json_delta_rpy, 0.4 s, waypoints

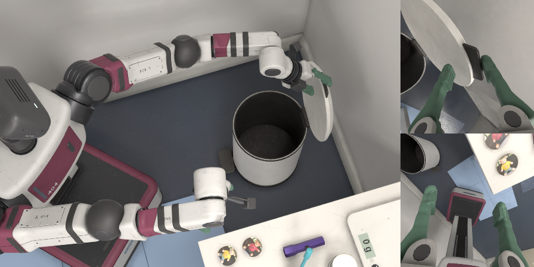R 491 95 837, 2 1 -100, 0 -100 -1, 100. L 551 594 603, 60 32 -74, 57 48 67, 48. Camera 689 -176 2313, -20 26 -94, 87 48 -5

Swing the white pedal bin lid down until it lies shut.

{"right": {"position": {"x": -0.5, "y": 0.0, "z": 0.2}}, "left": {"position": {"x": -45.8, "y": -36.8, "z": -5.0}, "rotation": {"roll": -6.9, "pitch": -4.0, "yaw": -6.4}}}
